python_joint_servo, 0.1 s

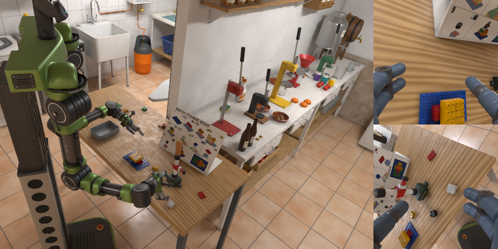R joints 45 -8 117 79 -97 87, 458 -327 244, 58 31 -75, -33 -76 -56, 76, tips 0 -47 145, 12 46 147, -12 46 147. L joints 33 -20 110 71 -79 65, 450 260 130, 60 -17 -78, 31 -85 43, 83, tips 0 51 145, 12 -49 147, -12 -50 147. Torso joints 816. Base. Camera 121 -1158 1259, 35 74 -58, 93 -35 12
right.servo_j([0.793, -0.145, 2.036, 1.383, -1.693, 1.518])
right.gripper.move(0.076)
right.move_thumb(0.000, -0.047, 0.145)
right.move_index(0.012, 0.046, 0.147)
right.move_middle(-0.012, 0.046, 0.147)
left.servo_j([0.575, -0.342, 1.913, 1.237, -1.377, 1.128])
left.gripper.move(0.083)
left.move_thumb(0.000, 0.051, 0.145)
left.move_index(0.012, -0.049, 0.147)
left.move_middle(-0.012, -0.050, 0.147)
torso.move(0.816)
base.move(0.000, 0.000, 0.000)

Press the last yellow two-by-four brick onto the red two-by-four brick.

left.servo_j([0.740, -0.317, 1.872, 1.271, -1.279, 1.197])
left.move_index(0.012, -0.050, 0.146)
